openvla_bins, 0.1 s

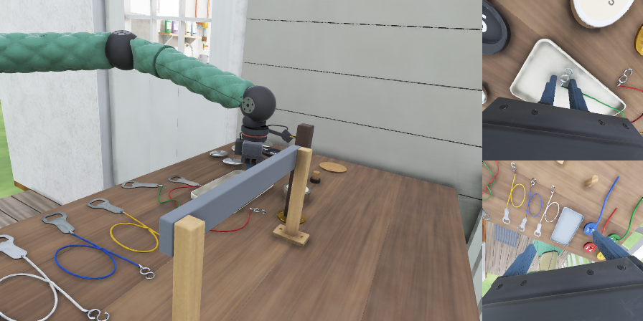R -271 -121 256, -9 94 34, 12 35 -93, 110. L 21 58 825, -9 94 33, -11 32 -94, 24. Camera 348, 9 -94 -33

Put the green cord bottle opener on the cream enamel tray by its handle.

128 128 128 128 128 128 255 127 123 126 128 128 128 76
